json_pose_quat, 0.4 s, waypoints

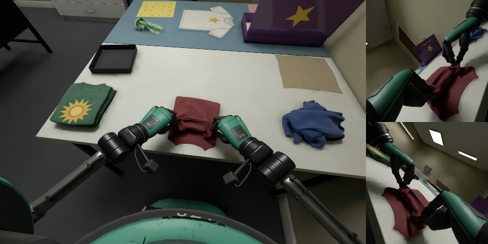R 396 -65 829, 45 31 -84, 69 48 54, 0, tips 14 37 125, 21 51 126, 4 54 126, -13 47 122, -28 48 110. L 405 76 831, 45 -31 -84, -68 49 -55, 0, tips 15 -40 125, 21 -51 126, 4 -50 126, -12 -48 122, -28 -49 110. Base. Head 6 51. Camera 120 8 1297, 54 7 -84, 11 -99 -1
{"right": {"position": [0.396, -0.065, 0.829], "rotation": [0.132, 0.446, 0.849, 0.250], "gripper": 0.000, "thumb": [0.014, 0.037, 0.125], "index": [0.021, 0.051, 0.126], "middle": [0.004, 0.054, 0.126], "ring": [-0.013, 0.047, 0.122], "little": [-0.028, 0.048, 0.110]}, "left": {"position": [0.405, 0.076, 0.831], "rotation": [0.135, -0.439, 0.852, -0.251], "gripper": 0.000, "thumb": [0.015, -0.040, 0.125], "index": [0.021, -0.051, 0.126], "middle": [0.004, -0.050, 0.126], "ring": [-0.012, -0.048, 0.122], "little": [-0.028, -0.049, 0.110]}, "base": [0.000, 0.000, 0.000], "head": [0.110, 0.892]}

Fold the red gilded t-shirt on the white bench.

{"right": {"position": [0.397, -0.065, 0.829], "rotation": [0.129, 0.447, 0.851, 0.243], "thumb": [0.019, 0.073, 0.108], "index": [0.019, 0.031, 0.117], "middle": [0.005, 0.042, 0.120]}, "left": {"position": [0.406, 0.076, 0.831], "rotation": [0.132, -0.440, 0.854, -0.246], "thumb": [0.019, -0.074, 0.108], "index": [0.019, -0.031, 0.117], "middle": [0.005, -0.040, 0.121], "ring": [-0.012, -0.047, 0.122]}}
